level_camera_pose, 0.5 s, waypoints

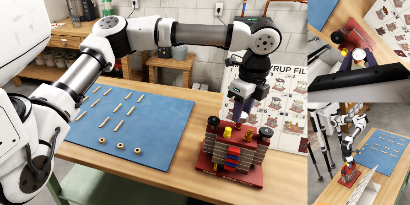R 243 369 460, 0 100 1, 81 -1 58, 38. Base. Camera 567, -2 57 82, 100 3 0
R561592365500600501581499558038 B500500500

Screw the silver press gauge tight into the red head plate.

R561593365500600501587500451026
